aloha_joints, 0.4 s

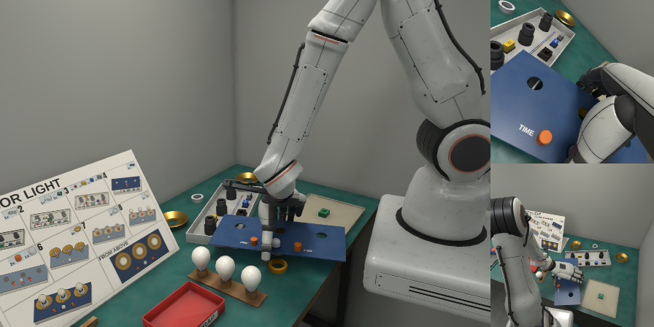R joints -19 23 139 -77 49 144, 440 -17 39, 4 0 -100, 20 -98 1, 136, tips 21 -29 167, 30 164 168, 6 162 169, -18 164 164, -39 158 138. Torso joints 576. Base. Camera 151 775 594, 39 -84 -37, -91 -41 -1
[-0.325, 0.404, 2.422, -1.350, 0.855, 2.505, 1.00, 0.021, -0.029, 0.167, 0.030, 0.164, 0.168, 0.006, 0.162, 0.169, -0.018, 0.164, 0.164, -0.039, 0.158, 0.138, 0.576, 0.000, 0.000, 0.000]

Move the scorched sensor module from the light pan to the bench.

[-0.326, 0.291, 2.438, -1.275, 0.909, 2.366, 1.00, 0.021, -0.030, 0.167, 0.030, 0.163, 0.168, 0.006, 0.162, 0.169, -0.018, 0.164, 0.164, -0.040, 0.160, 0.137, 0.576, 0.000, 0.000, 0.000]
